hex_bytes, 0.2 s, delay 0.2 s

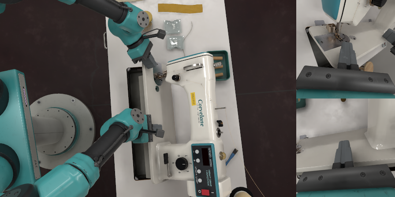R 37 927 2, 70 71 5, 8 0 -100, 0. L 18 928 243, 52 61 -60, -30 -53 -80, 0. Camera 1834, 1 99 12, 100 -1 0

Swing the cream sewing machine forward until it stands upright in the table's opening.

8AB8047DA800800800FF97E87FF7FF800800800FFD
